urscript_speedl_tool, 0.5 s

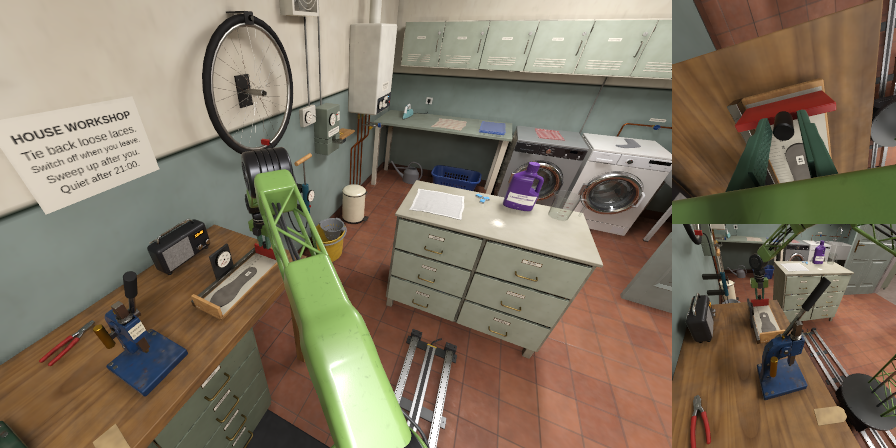R -334 849 1054, 0 100 0, 89 0 -45, 33. Camera 925, 0 56 83, 100 0 0

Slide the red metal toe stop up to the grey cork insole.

speedl(in_tool([-0.001, 0.001, 0.000, 0.00, 0.00, 0.00]), a=5)
rq_move(227)
